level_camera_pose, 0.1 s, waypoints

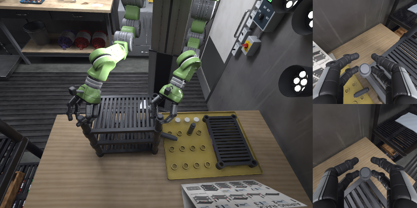R -272 558 338, -39 71 -59, -83 0 55, 28, tips 18 -22 147, 18 22 146, -18 22 146, -18 -20 146. L 47 558 360, -41 71 -57, -81 0 59, 28, tips 18 22 147, 18 -22 147, -18 -21 147, -18 21 147. Base. Camera 947, 5 79 61, 100 -7 0
R432639334461571441417500555028t500500500i500500500m500500500r500500500 L512640340459571443419500559028t500500500i500500500m500500500r500500500 B500500500

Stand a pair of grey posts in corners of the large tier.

R432639335461571441416500555027t500500499m500483494r500516494 L512639340459571443419500559028m500516494r500483494
